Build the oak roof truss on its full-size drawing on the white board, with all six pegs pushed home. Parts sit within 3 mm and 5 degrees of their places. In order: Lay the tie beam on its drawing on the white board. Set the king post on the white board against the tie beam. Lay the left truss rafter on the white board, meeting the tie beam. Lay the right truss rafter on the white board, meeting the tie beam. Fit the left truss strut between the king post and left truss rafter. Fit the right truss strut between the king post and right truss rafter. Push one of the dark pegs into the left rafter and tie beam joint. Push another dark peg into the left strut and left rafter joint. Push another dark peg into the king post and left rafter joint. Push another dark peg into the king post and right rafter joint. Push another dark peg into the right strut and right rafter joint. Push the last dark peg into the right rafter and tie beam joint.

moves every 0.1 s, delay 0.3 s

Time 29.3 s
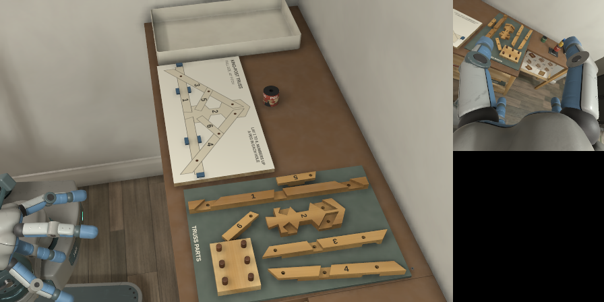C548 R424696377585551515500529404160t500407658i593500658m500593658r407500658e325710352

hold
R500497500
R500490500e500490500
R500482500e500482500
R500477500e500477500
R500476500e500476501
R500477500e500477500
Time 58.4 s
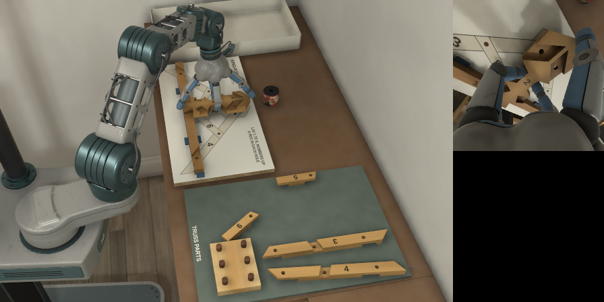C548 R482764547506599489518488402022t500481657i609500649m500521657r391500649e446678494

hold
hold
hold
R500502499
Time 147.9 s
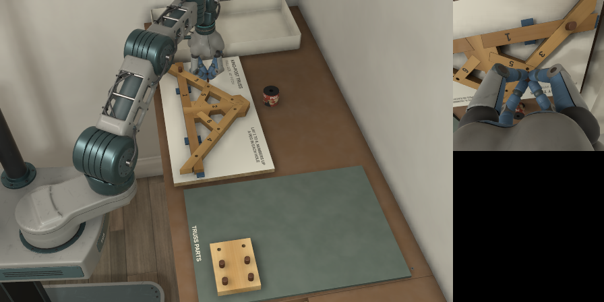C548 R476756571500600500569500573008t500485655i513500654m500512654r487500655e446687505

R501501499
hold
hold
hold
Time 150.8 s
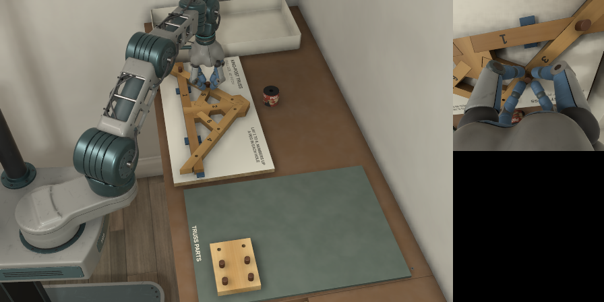C548 R475765571500600500569500573025t500477655i521500655m500520655r479500656e447689505

Rr498500501
Rt500499501
hold
R500495498t500498500
R500486496t500498500
R502479489504500497500t500505500i495500500m500496500r505500500e499486480
R504478478510501493500t500505500e496471456
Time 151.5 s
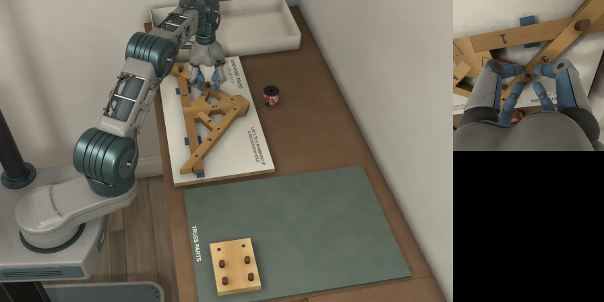C548 R476764571500600500569500573037t500472658i528500657m500528657r472500658e447689505

R505482466514501491500t500505500m500496500r506500500
R505486461515500489500t500504500i496500500m500496500r504500500
R504491461514500488500t500504498i495500498m500495498r506500497
R504493460513500488500t500502500i498500500m500498500r501500500
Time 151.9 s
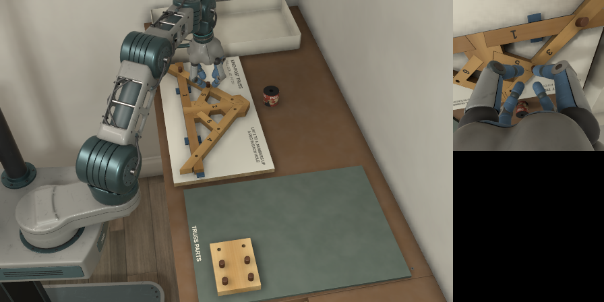C548 R477757564507599510569488571031t500476658i525500657m500525657r475500658e446682496

R505495459513501487500t500504499i495500498m500495498r506500498
R505497458513501486500t500498501i502500501m500502501r498500501
R506498455510501488500t500502499i496500499m500497499r504500499
R508498451505501491500t500498500i502500501m500501501r497500501
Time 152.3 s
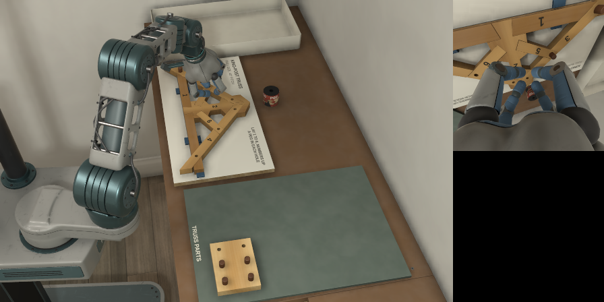C548 R480752548524592530565462566023t500479657i521500657m500521656r479500657e440668469

R509499448500502493500t500499500r498500501
R509500447496502496500
R509500446494502498500m500501501
R509500446494502498500
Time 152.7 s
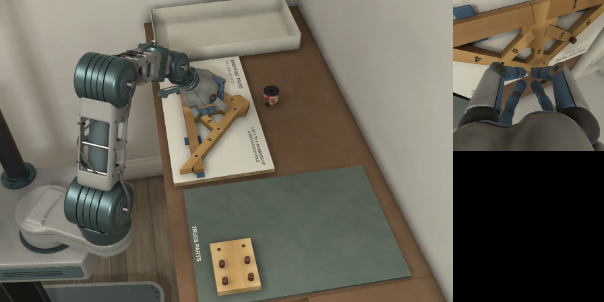C548 R483751529540583540558444559022t500480657i520500656m500520656r481500657e434661448

R509500446494503498500
R510500447494503498500
R510501447493503498500
R510500446493503498500
